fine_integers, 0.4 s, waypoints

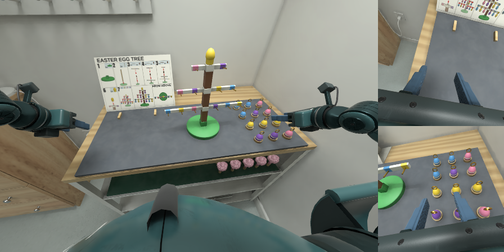R 437 -428 1019, 78 9 -62, 12 -99 0, 50. L 479 339 1027, 57 0 -82, -1 -100 0, 56. Base. Camera 110 -12 1341, 71 -10 -70, -14 -99 0
43679,-42772,101894,-27808,-1768,-13386,5031,47864,33858,102686,29995,-115,9312,5598,0,0,0

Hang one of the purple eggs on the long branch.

39805,-38713,93503,-27943,-29,-14393,5031,47851,33871,102617,29998,-112,9304,5598,28,7,1
